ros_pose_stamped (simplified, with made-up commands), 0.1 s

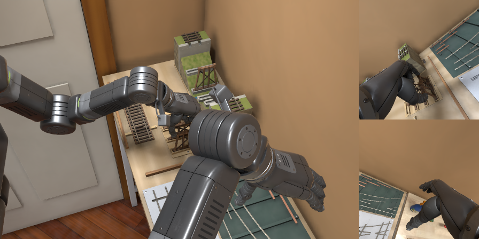R 571 -158 361, 0 0 -100, 100 0 0, 96, tips 15 -12 123, 21 106 124, 4 106 125, -13 107 122, -28 104 102. L 487 224 86, 0 0 -100, -98 -18 0, 36, tips 15 -11 124, 15 -79 125, 6 -44 73, -10 -40 65, -21 -40 58. Base. Camera 365 -481 964, 9 64 -76, 99 -15 -1
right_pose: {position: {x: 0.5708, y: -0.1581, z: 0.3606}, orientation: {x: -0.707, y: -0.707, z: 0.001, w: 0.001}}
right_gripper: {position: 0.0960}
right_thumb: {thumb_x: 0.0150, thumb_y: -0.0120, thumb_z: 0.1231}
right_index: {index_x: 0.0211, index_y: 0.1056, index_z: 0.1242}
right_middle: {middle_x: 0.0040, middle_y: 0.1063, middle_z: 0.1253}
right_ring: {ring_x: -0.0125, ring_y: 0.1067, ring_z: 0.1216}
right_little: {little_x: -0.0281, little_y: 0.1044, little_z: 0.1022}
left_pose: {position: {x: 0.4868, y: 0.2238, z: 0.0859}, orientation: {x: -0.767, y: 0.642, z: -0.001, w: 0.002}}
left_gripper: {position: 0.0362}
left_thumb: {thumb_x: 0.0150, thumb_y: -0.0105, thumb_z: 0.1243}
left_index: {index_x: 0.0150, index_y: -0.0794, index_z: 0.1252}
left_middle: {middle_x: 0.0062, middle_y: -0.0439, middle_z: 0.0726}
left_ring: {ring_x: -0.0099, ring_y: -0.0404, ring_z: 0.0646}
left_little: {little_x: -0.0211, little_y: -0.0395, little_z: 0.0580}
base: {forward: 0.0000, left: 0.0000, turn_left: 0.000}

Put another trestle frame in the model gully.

right_pose: {position: {x: 0.5707, y: -0.1580, z: 0.3606}, orientation: {x: -0.707, y: -0.707, z: 0.001, w: 0.001}}
right_thumb: {thumb_x: 0.0149, thumb_y: -0.0120, thumb_z: 0.1231}
left_pose: {position: {x: 0.4868, y: 0.2238, z: 0.0863}, orientation: {x: -0.767, y: 0.642, z: -0.001, w: 0.002}}
left_gripper: {position: 0.0205}
left_thumb: {thumb_x: 0.0150, thumb_y: -0.0235, thumb_z: 0.1233}
left_index: {index_x: 0.0160, index_y: -0.0684, index_z: 0.1242}
left_middle: {middle_x: 0.0062, middle_y: -0.0439, middle_z: 0.0690}
left_ring: {ring_x: -0.0099, ring_y: -0.0404, ring_z: 0.0610}
left_little: {little_x: -0.0201, little_y: -0.0395, little_z: 0.0550}
base: {forward: -0.0001, left: 0.0002, turn_left: 0.000}
